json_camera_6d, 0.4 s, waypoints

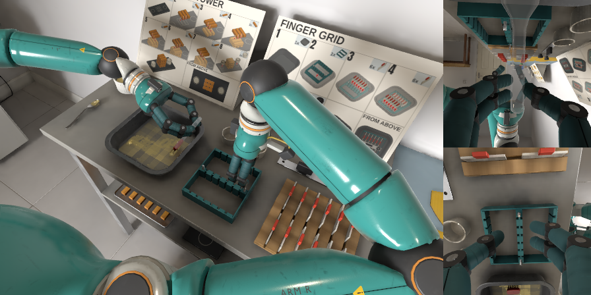R 54 49 580, -4 62 78, -51 66 -55, 33, tips 0 -26 146, 12 24 147, -12 24 147. L -71 -51 615, 78 63 1, 53 -66 54, 12, tips 0 15 144, 12 -13 145, -12 -13 146. Camera 594, 4 -62 -78
{"right": {"position": [0.054, 0.049, 0.580], "rotation": [0.859, 0.423, -0.289, -0.511, 0.661, -0.550], "gripper": 0.033, "thumb": [0.000, -0.026, 0.146], "index": [0.012, 0.024, 0.147], "middle": [-0.012, 0.024, 0.147]}, "left": {"position": [-0.071, -0.051, 0.615], "rotation": [-0.346, 0.414, 0.842, 0.527, -0.657, 0.539], "gripper": 0.012, "thumb": [0.000, 0.015, 0.144], "index": [0.012, -0.013, 0.145], "middle": [-0.012, -0.013, 0.146]}}

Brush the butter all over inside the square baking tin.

{"right": {"position": [0.054, 0.049, 0.580], "rotation": [0.859, 0.424, -0.289, -0.511, 0.661, -0.550], "gripper": 0.033, "thumb": [0.000, -0.026, 0.146], "index": [0.012, 0.024, 0.147], "middle": [-0.012, 0.024, 0.147]}, "left": {"position": [-0.049, -0.088, 0.646], "rotation": [-0.349, 0.403, 0.846, 0.530, -0.660, 0.533], "gripper": 0.000, "thumb": [0.000, -0.011, 0.130], "index": [0.012, 0.009, 0.135], "middle": [-0.012, 0.012, 0.133]}}
